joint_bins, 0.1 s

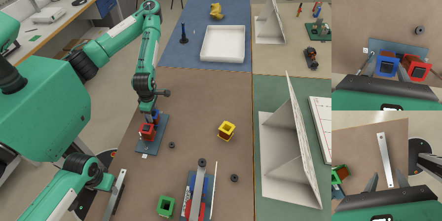R joints 104 39 -108 138 -90 75 -2, 365 -127 908, 0 0 -100, -99 -16 0, 52. L joints 114 61 -125 141 87 -73 84, 371 253 895, 1 0 -100, 12 -99 0, 56. Torso joints 579. Base. Camera 730 -217 1590, -34 56 -76, 92 38 -13

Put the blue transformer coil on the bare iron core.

128 128 128 128 128 128 128 120 128 128 128 128 128 128 128 153 128 128 128 128
